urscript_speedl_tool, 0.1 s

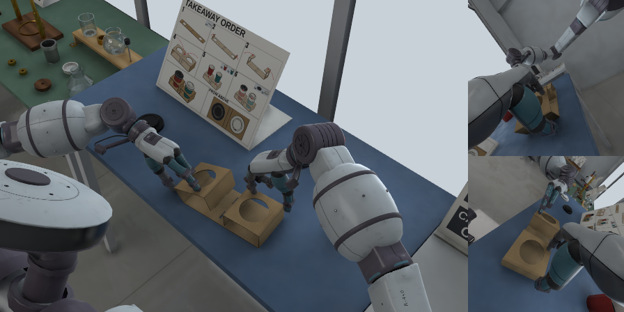R 84 989 786, 8 100 -5, -79 9 61, 53, tips 21 8 153, 22 108 155, 9 54 93. L -135 1014 841, 49 80 -34, -64 60 48, 53, tips 22 -8 153, 21 -109 154, 8 -54 93. Base. Camera 1067, 0 73 68, 100 0 0

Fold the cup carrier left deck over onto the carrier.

speedl(in_tool([0.000, 0.000, 0.000, 0.00, 0.00, 0.00]), a=5) # right
rq_move(138) # right
set_thumb([0.000, 0.000, 0.000]) # right
set_index([0.000, 0.000, 0.000]) # right
set_middle([0.000, 0.000, 0.000]) # right
speedl(in_tool([0.002, -0.063, 0.010, -0.51, 0.00, 0.02]), a=5) # left
rq_move(139) # left
set_thumb([0.000, 0.000, 0.000]) # left
set_index([0.010, 0.012, 0.010]) # left
set_middle([0.000, 0.000, 0.000]) # left
set_base([0.000, 0.000, 0.00])
